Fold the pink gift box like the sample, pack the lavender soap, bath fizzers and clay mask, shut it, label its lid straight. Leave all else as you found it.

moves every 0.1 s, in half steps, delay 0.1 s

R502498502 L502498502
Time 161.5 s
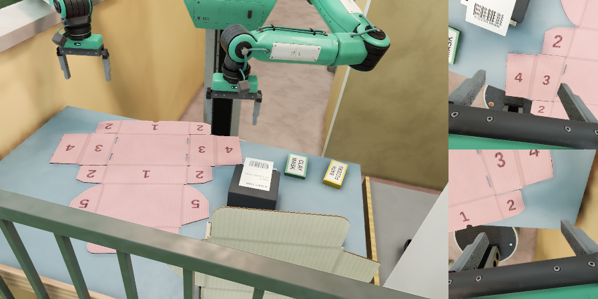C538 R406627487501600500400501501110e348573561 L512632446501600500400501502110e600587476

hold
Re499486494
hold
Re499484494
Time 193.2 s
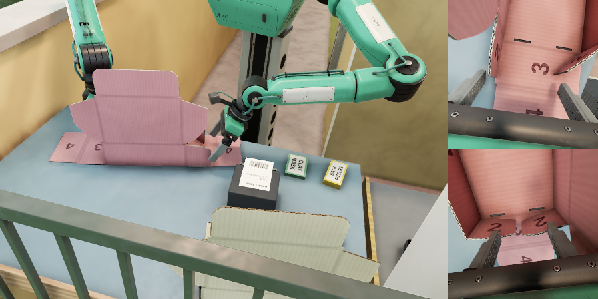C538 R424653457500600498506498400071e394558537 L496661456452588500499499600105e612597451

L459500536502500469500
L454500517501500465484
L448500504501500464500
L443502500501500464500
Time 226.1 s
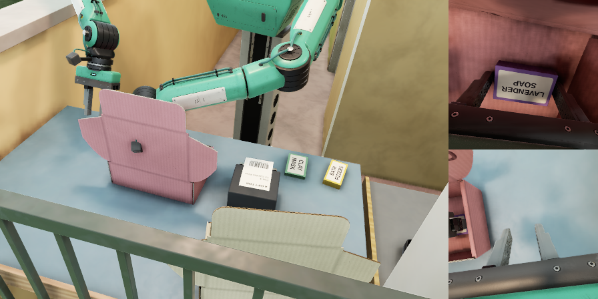C538 R418641456489591460404500528036e386545551 L458666436500600500404500530091e548592453

L502390500
L510398503500500500478e511452480
L537424503500502500500e535460475
L569454502
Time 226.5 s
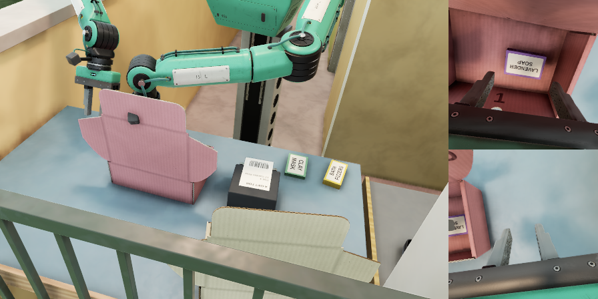C538 R418641456489591460404500528036e386545551 L461646436500600500405500530069e554582448

L593478503502504500500
L604488503
L606496505500504500500
L604498505500504500500e598496490
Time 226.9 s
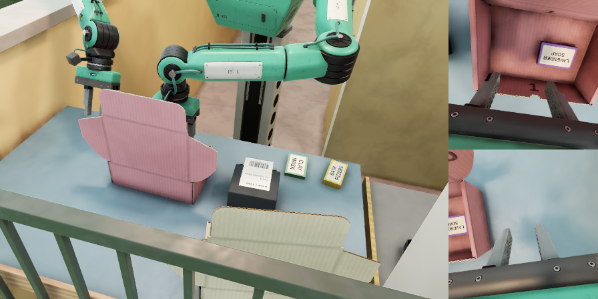C538 R418640456489591460404500528036e386545551 L482642437500600500405500533069e575581443

L604498505500504500500
L604496503502504500500
L606496503502504498500
L606498505500504498500
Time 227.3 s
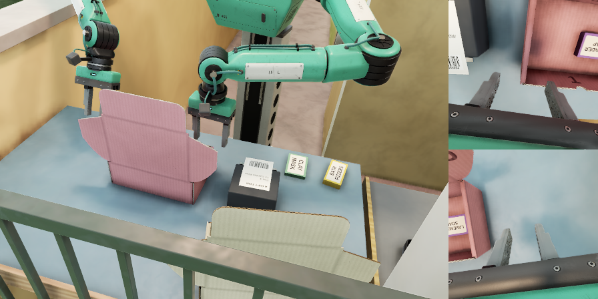C538 R418640456489591460404500528036e386545551 L505642437500600500407500535069e598580442

L604498505500504500500e595486516
L602496505500504500500
L602494503
L602496503502504498500
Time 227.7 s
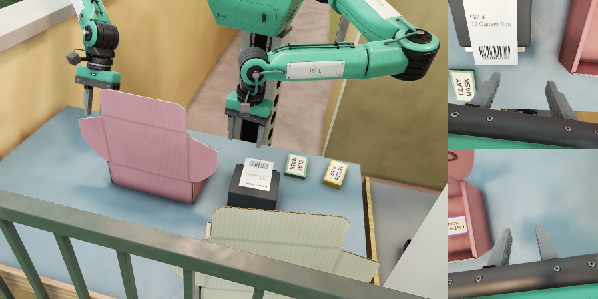C538 R418640456489591460404500528036e386545551 L527642437500600500407500538069e620577447

L602502505
L602508505500504500500
L602514505500504500500
L602518505500504500500
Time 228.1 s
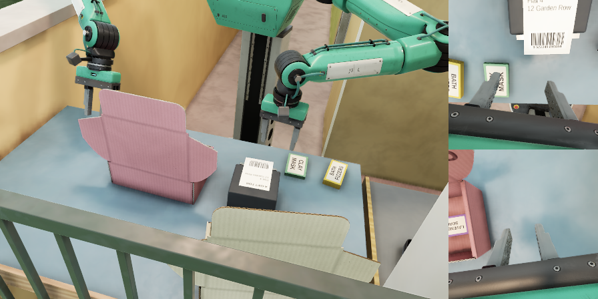C538 R418640456489591460404500528036e386545551 L550643438500600500409500541069e641575457

L600524506500504498500e570482550
L598524504500504498500e566476551
L598524504500504500500
L598526504500504500500
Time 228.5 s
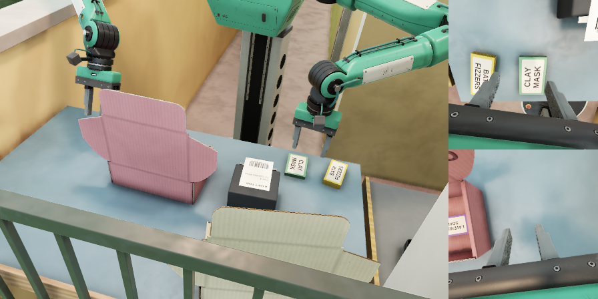C538 R418641456489591460404500528036e386546551 L572649438500600500410500544069e657570470

L598526506500504498500
L592524505
L555514504500502500500
L516502502
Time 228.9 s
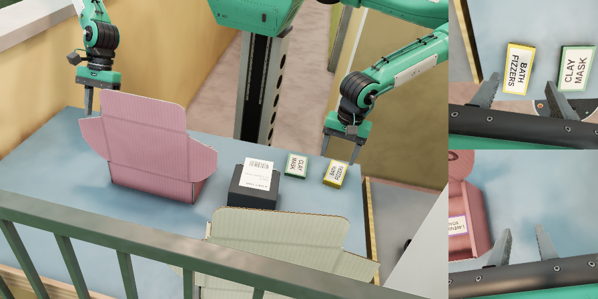C538 R418640456488591460404500528036e386545551 L590654439500600501411500546069e666566481

hold
hold
hold
hold
L503532508500500500497
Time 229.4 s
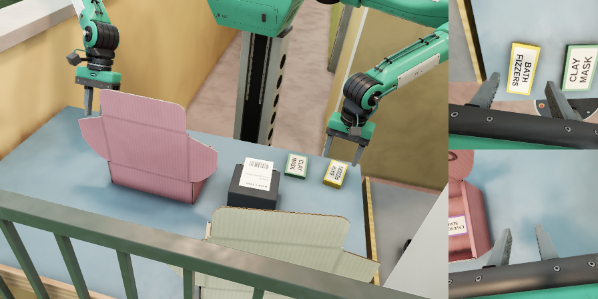C538 R418640456489591460404500528036e386546551 L590654438500600501411500546069e667566481

L508562511500498500500
L507562507500498500497
L503548504
L499530504498500500497
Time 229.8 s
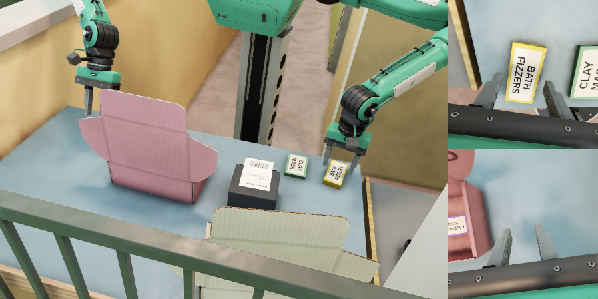C538 R418640456489591460404500528036e386546551 L591666440500600501411499545063e665570479

L499516504
L500506502
hold
hold
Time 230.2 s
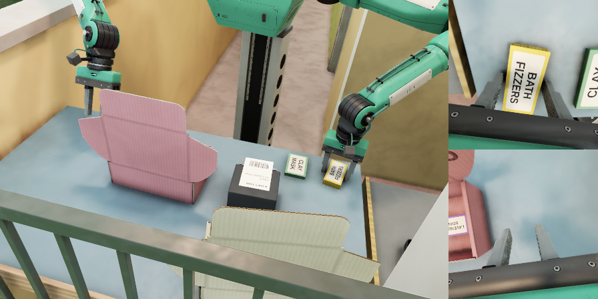C538 R418640456489591460404500528036e386545551 L591670440500600500411500545060e664571478

L498498502500500500497
L498498502500500498496
L500496502500500498497
hold
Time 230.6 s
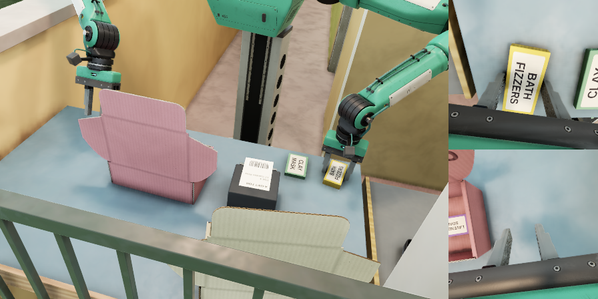C538 R418640456489591460404500528036e386545551 L591670440501600500411500545054e664571478

L500498502500500500497
hold
L498498502500500500497
hold
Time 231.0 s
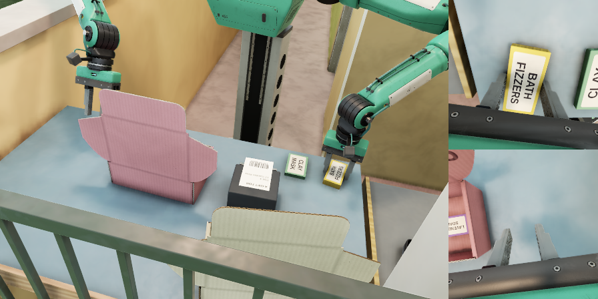C538 R418640456489591460404500528036e386545551 L591670440501600501411500545049e664571478

hold
hold
L498492502
L498478502500500502500
L498444502
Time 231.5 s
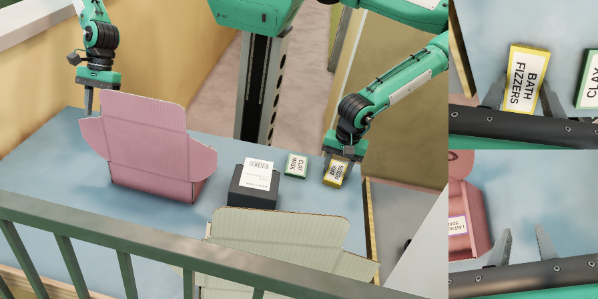C538 R418641456489591460404500528036e386546551 L591668440500600501411499545049e664570478

L498410502
L492396503500498500500
L482398501500496500500
L453420497500496500500
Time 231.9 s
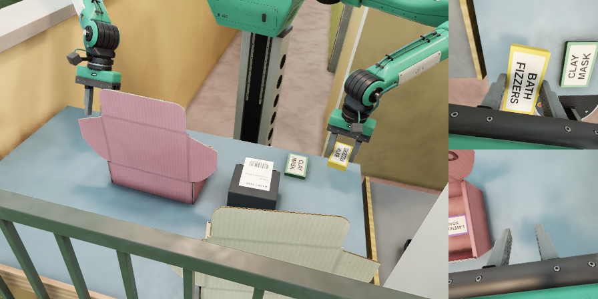C538 R418640456489591460404500528036e386545551 L589647440499600501410499544049e668565482

L426444495500496500500e460510449
L408470493500496500500e444514431
L398488493500496500500
L396496495500496500500
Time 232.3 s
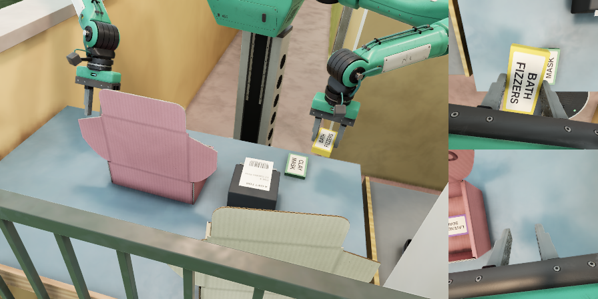C538 R418641456489591461404500528036e386546551 L570640438500600501409500541049e657568469

L398498495500496500500
L398498495498496500500
L398498495498496500500
L396498493500496500500
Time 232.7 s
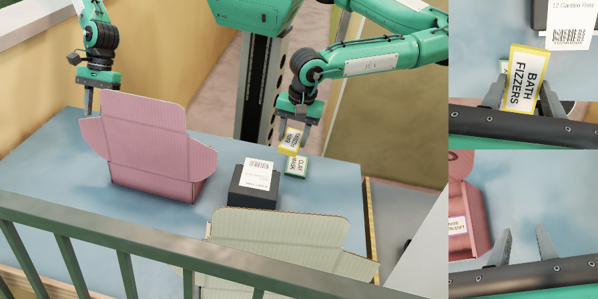C538 R418640456489591460404500528036e386545551 L548640436500600500408500538049e638574456

L396498493500496500500e402518450
L398498493500496502500e405512457
L400498494500496502500e404510463
L400498494498496500500
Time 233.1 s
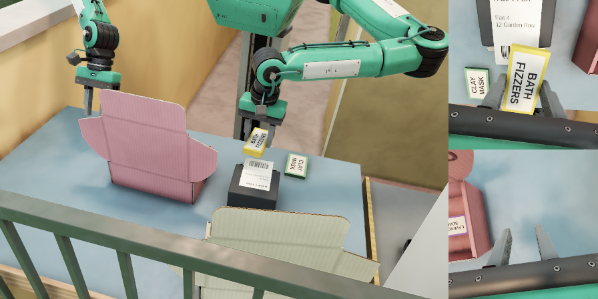C538 R418641456489591460404500528036e386545551 L525640435500600501406500535049e617577446

L400498494498496500500
L398498495
L398498493500496502500
L400498492e396504491
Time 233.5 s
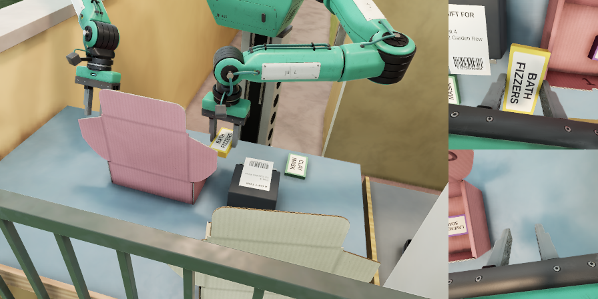C538 R418641456489591460404500528036e386545551 L502640433500600501405500533049e595580442

L402500494498496500500e396502497
L406512493498496500500e402508504
L418532492e413518511
L450562491500498502500e441534515
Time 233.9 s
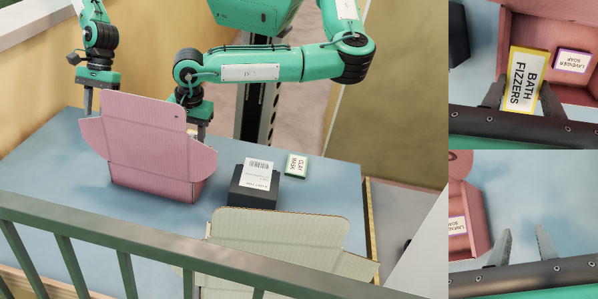C538 R418641456489591460404500528036e386545551 L481644431501600500405501530049e574581443

L483588492e472546516
L501602494e482548517
L505596495498500500500
L504566497
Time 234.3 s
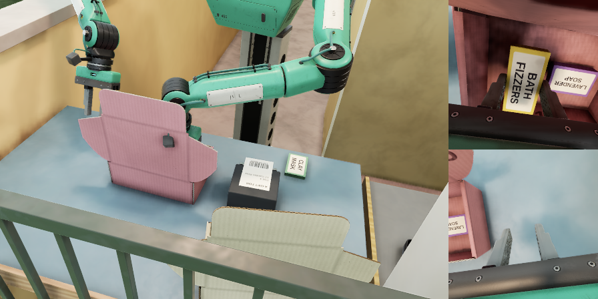C538 R418640456489591460404500528036e386545551 L478665430500600501404500529049e568591446

L502532500
hold
L504504501500500500512
hold
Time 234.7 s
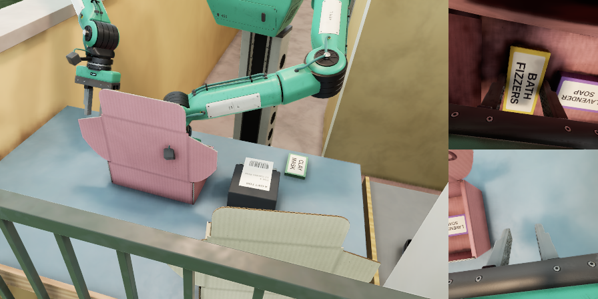C538 R418640456489591460404500528036e386545551 L478669430500600500404500529060e568593447

hold
hold
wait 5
L504498499
hold
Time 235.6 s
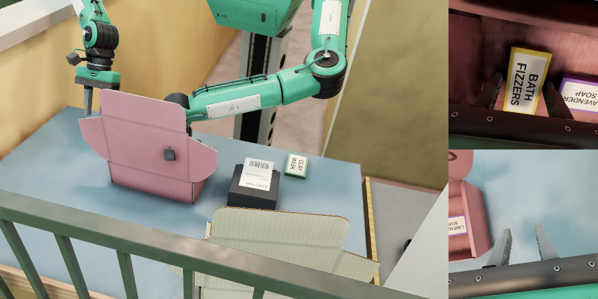C538 R418641456489591460404500528036e386545551 L478669430500600501404500529061e568593447

hold
L502498502
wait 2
L502454502
L502408502
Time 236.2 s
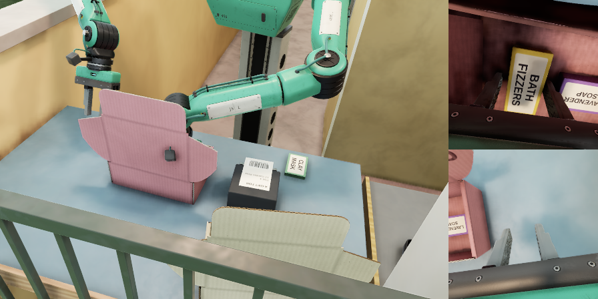C538 R418641456489591460404500528036e386545551 L479666430501600501404500529061e569592447

L500390500e510448482
L508402503500500500519e512450484
L536426509
L569454516
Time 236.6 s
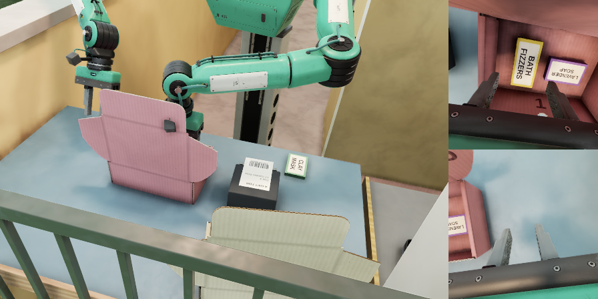C538 R418640456489591460404500528036e386545551 L482645430500600500404500529080e574582443

L592476521
L600490522
L602496524500498500500
L600496524e598492510
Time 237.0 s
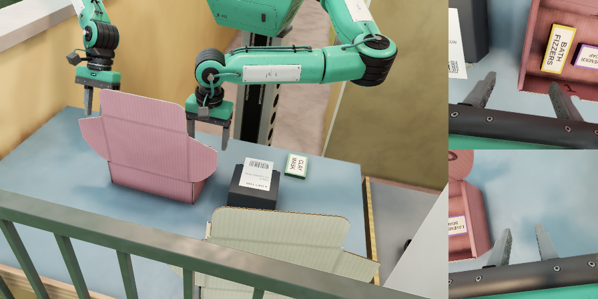C538 R418640456489591460404500528036e386545551 L503642434500600500404500529080e596581442

L600496524e595488514
L600496524e596490520
L602500524e595492527
L602506524e591490531
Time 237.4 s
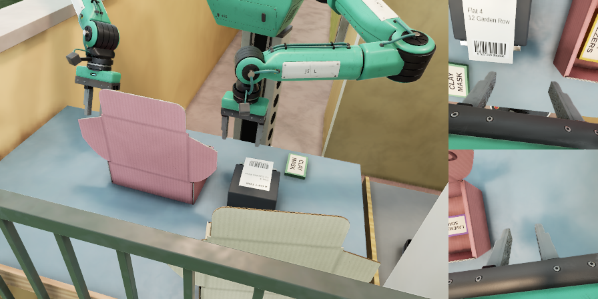C538 R418640456489591460404500528036e386545551 L525642439500600500404500529080e618578447

L598516524
L596524522
L594530523
L592536523500498500500
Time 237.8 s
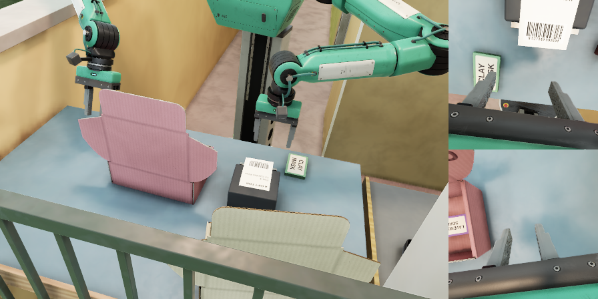C538 R418640456489591460404500528036e386545551 L547647444500600500404500528080e638577456

L592540521
L586538520
L553522515
hold
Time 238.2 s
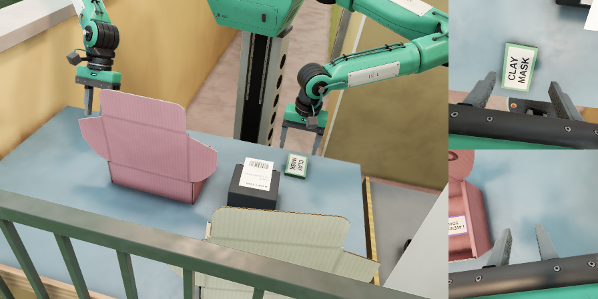C538 R418640456489591460404500528036e386545551 L563655447499600500404499528080e652575466

L500498502
hold
L500502502500500500497
L501530504500500498496
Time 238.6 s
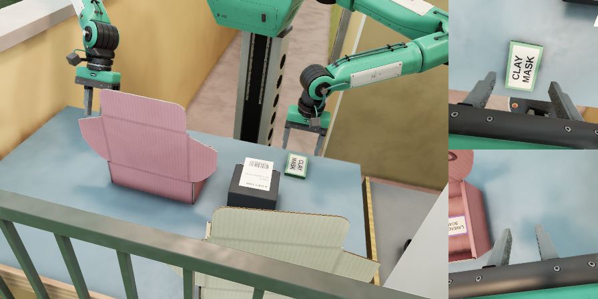C538 R418641456489591460404500528036e386545551 L563655447499600500404499528077e652575466

L501560504500500498497
L501562504
L500548502500500500497e487514492
L500530502
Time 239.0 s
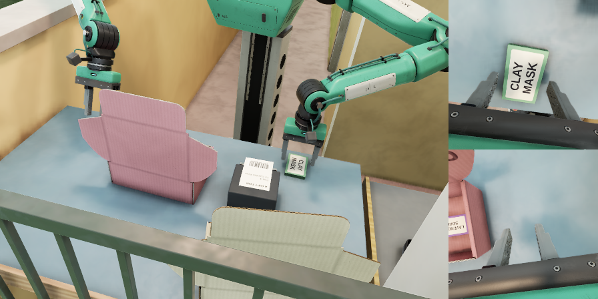C538 R418640456489591460404500528036e386545551 L564667448500600501404500528071e649580465

L500516502500500500497
L500506502
hold
hold
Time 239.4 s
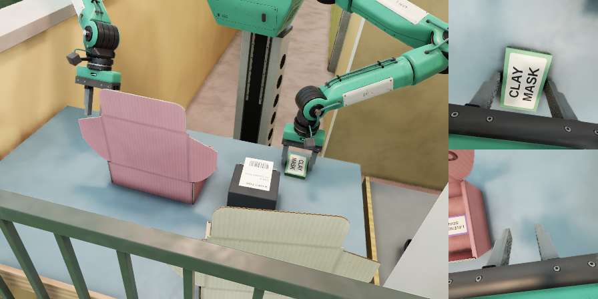C538 R418640456489591460404500528036e386545551 L564670448500600501404500528068e649580465

L500498502500500500497
hold
L500498502500500500497
hold
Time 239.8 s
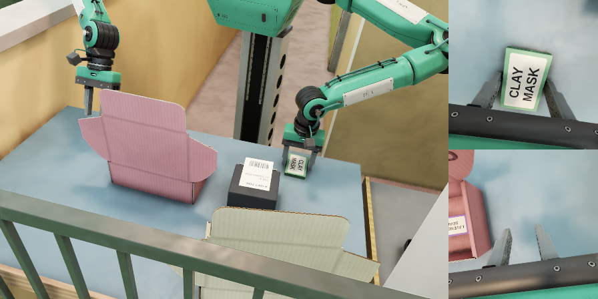C538 R418640456489591460404500528036e386545551 L564670448500600501404500528062e649580465

L500498502498500500497
hold
L500498502500500500497
hold
hold
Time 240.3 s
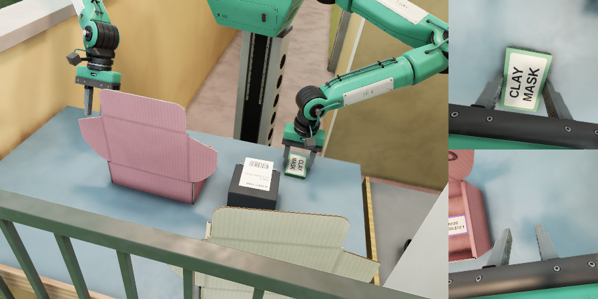C538 R418640456489591460404500528036e386545551 L564670448500600500404500528059e649580465

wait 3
L498498502
hold
L498498502
hold
hold
L501492504
L501478504
L498442502
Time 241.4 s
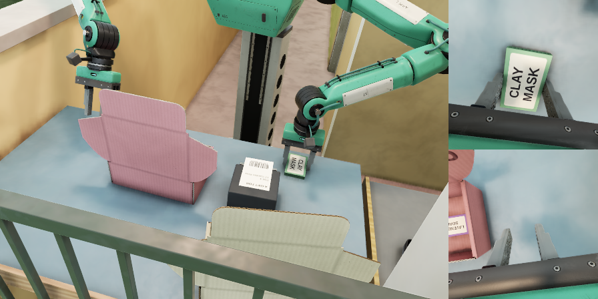C538 R418640456489591460404500528036e386545551 L564669448500600501404500528059e649580465

L496408501
L492394499
L480398499
L452420491e465484467
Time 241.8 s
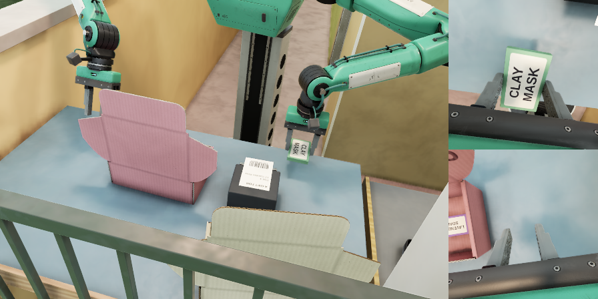C538 R418640456489591460404500528036e386545551 L562650447500600500404500528059e651574465

L421446485
L402472482
L398492480
L398498480
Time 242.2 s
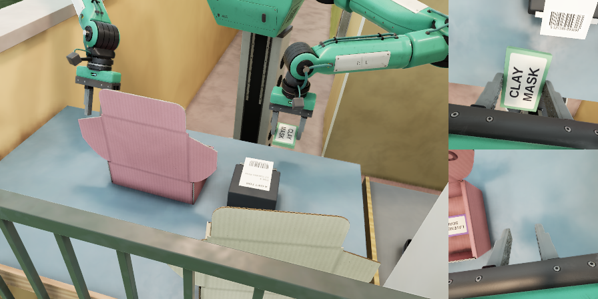C538 R418641456489591460404500528036e386546551 L545640444501600500404501528059e634575453

L398498480
L398500482e397510460
L396500483500502502500
L396498481
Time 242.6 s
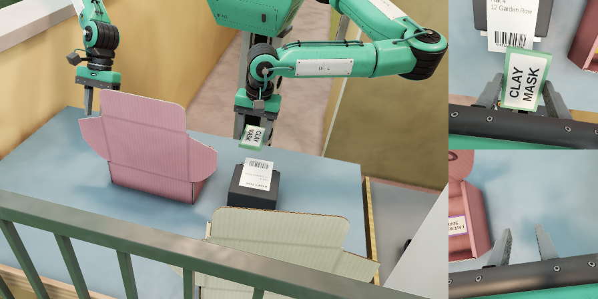C538 R418640456489591460404500528036e386545551 L522640440501600501404501528059e612578445

L398498480
L398498480
L400500480
L400500480e392498495
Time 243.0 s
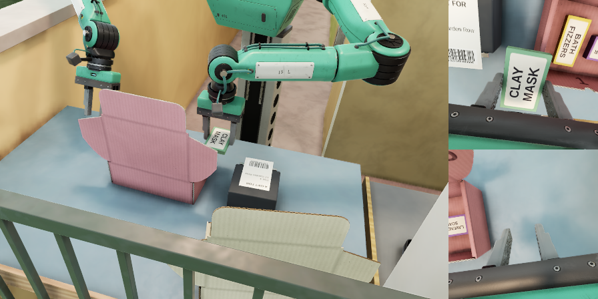C538 R418641456489591460404500528036e386545551 L499641435501600501404500529059e589580442

L404508480
L426538480
L455572484
L482594488
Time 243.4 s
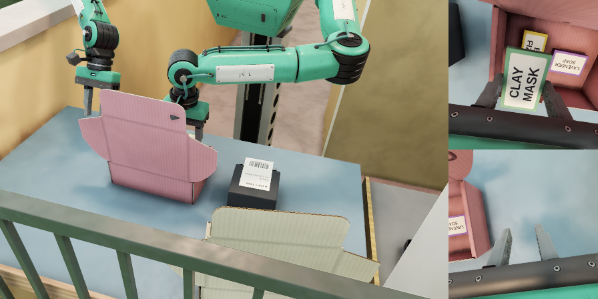C538 R418641456489591460404500528036e386545551 L480647431501600501404500529059e571584444

L499596490
L503568495
L504534499e493512505
L504510501
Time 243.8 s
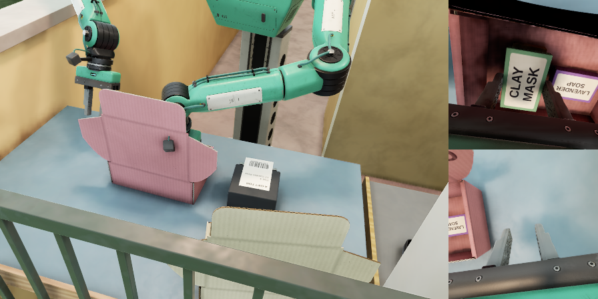C538 R418641456489591460404500528036e386545551 L478664429500600501404500529059e568591446

L504502501500502500512
hold
L502502502500500500500
hold
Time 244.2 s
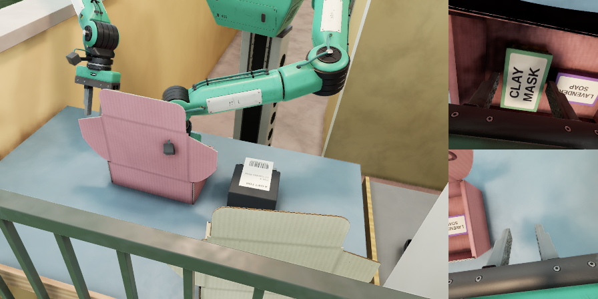C538 R418640456489591460404500528036e386545551 L478665429500600501404500529071e568591446

hold
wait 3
L504498499
hold
hold
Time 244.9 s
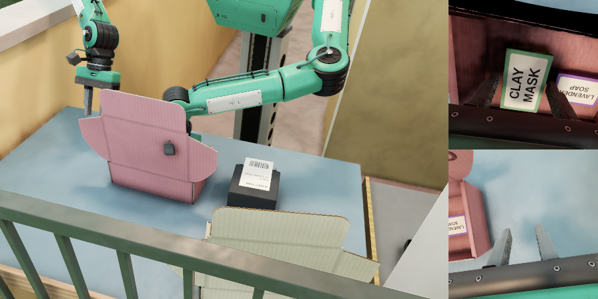C538 R418641456489591460404500528036e386545551 L478665429500600501404500529071e568591446

L502496502
hold
L502490502
L502458502
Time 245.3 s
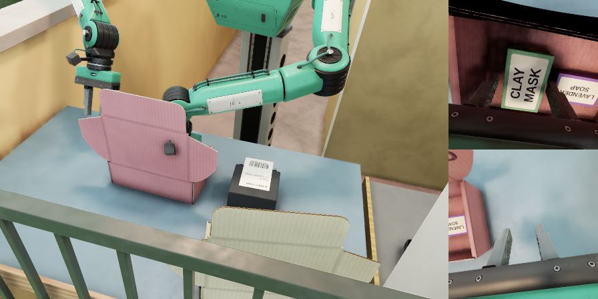C538 R418641456489591460404500528036e386545551 L478664429500600501404500529071e569591446

L502420502
L502402500
R508498501498500500500 L500402502e500452488
R536504499486500504500 L498402500496500501500
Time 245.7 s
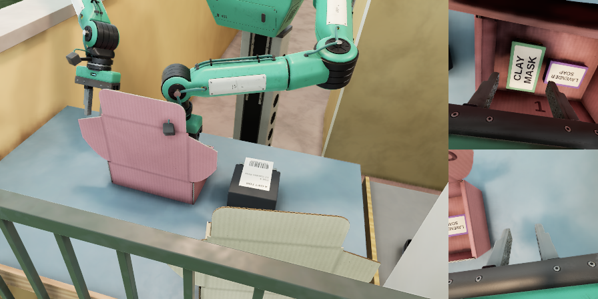C538 R419640456489591460404500528036e386545551 L478645429500600500404500529071e571582443

R568512498475500508500 L496402499494500501500
R585516498471500508500 L495402497494500503500
R585516498471500508494 L495402497492500503500
R580518494471500508500e521558463 L495404497492500501500e491448495
